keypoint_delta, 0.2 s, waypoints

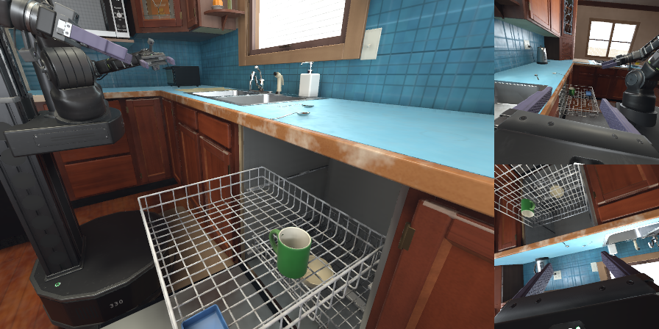R -298 -43 592, 86 40 32, -37 4 93, 110. L -407 -47 1132, 54 17 -82, -84 14 -52, 110. Camera 1031, 0 38 92, 100 1 0

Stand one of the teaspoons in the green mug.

R506500497483507542509502466 L500500500
